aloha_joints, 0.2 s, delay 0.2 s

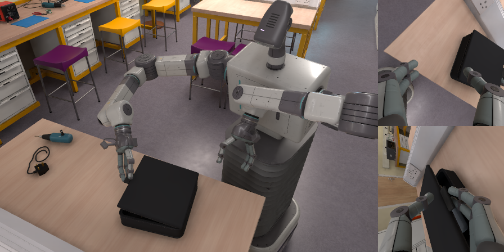R joints 84 64 -77 95 -67 40 -60, 676 -184 935, 45 66 -59, -5 -65 -76, 28, tips 0 -23 145, 12 22 146, -12 22 147. L joints 140 24 -104 135 -97 84 75, 396 58 961, 58 8 -81, 69 -59 43, 89, tips 0 54 146, 12 -52 147, -12 -52 147. Torso joints 167. Camera 1038 435 1709, -57 -53 -63, -68 73 1
[2.441, 0.414, -1.819, 2.350, -1.701, 1.466, 1.314, 0.71, 0.000, 0.054, 0.146, 0.012, -0.052, 0.147, -0.012, -0.052, 0.147, 1.474, 1.112, -1.344, 1.660, -1.172, 0.704, -1.039, 0.22, 0.000, -0.023, 0.145, 0.012, 0.022, 0.146, -0.012, 0.022, 0.147, 0.167]

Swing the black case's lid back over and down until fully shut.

[2.441, 0.413, -1.819, 2.350, -1.702, 1.466, 1.316, 0.71, 0.000, 0.054, 0.146, 0.012, -0.053, 0.147, -0.012, -0.053, 0.147, 1.368, 1.095, -1.316, 1.603, -1.057, 0.683, -1.176, 0.23, 0.000, -0.023, 0.145, 0.012, 0.023, 0.147, -0.012, 0.023, 0.147, 0.167]
